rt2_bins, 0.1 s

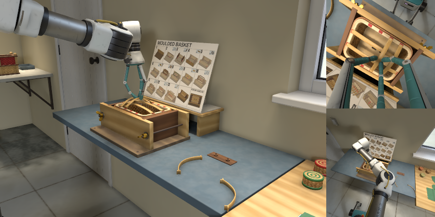R 674 -58 167, -1 -12 -99, 11 99 -12, 10, tips 0 -17 200, 6 6 198, -7 6 198. Base. Camera -170 -980 483, 71 65 -28, 68 -74 0

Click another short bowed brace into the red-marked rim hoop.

0 128 128 128 128 128 128 255 128 128 128 128 128 128 128 128 128 128 128 128
